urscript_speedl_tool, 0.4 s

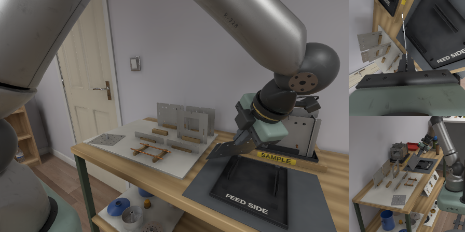R 170 183 383, -13 80 59, 16 60 -78, 2. Base. Camera 304, -1 29 96, 100 2 0

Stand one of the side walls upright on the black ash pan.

speedl(in_tool([-0.001, -0.089, -0.019, -0.58, 0.00, 0.00]), a=5)
rq_move(255)
set_base([0.000, 0.000, 0.000])
